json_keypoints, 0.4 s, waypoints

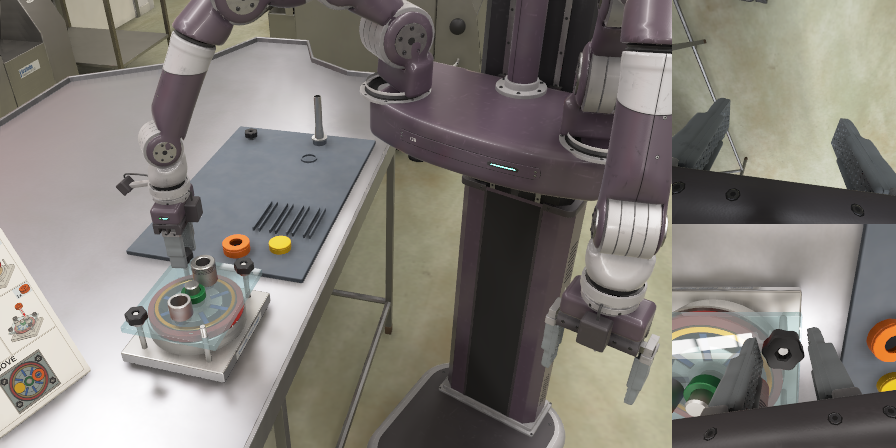R 434 -403 910, 0 0 -100, -85 -52 0, 43. L 377 311 993, 0 0 -100, 0 100 0, 94. Base. Camera 1026 430 1630, -64 -52 -56, -61 79 -3
{"right": {"points": [434.5, -402.8, 1030.5, 461.1, -386.7, 910.4, 407.6, -419.3, 910.5]}, "left": {"points": [377.3, 311.1, 1112.8, 377.1, 368.0, 992.8, 377.0, 254.0, 992.8]}, "base": [0.0, 0.0, 0.000]}

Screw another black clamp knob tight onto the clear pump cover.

{"right": {"points": [434.8, -402.8, 1030.5, 443.2, -398.1, 910.5, 425.5, -407.9, 910.5]}, "left": {"points": [377.2, 310.9, 1112.8, 377.1, 367.9, 992.9, 377.1, 253.9, 992.8]}, "base": [-0.2, 0.0, 0.000]}
